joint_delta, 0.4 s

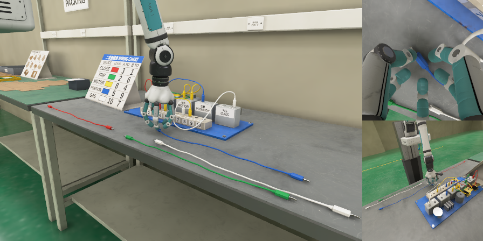R joints 14 62 99 15 20 87, 556 -102 32, 3 8 -100, -42 -90 -9, 38, tips 0 -27 147, 26 -9 146, 15 22 146, -16 22 146, -26 -8 146. Torso joints 851. Camera -80 -672 302, 77 57 -29, 59 -80 2

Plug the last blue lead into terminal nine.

R499528484511483494495t500501499i496502500m498496500r502497500l504501500
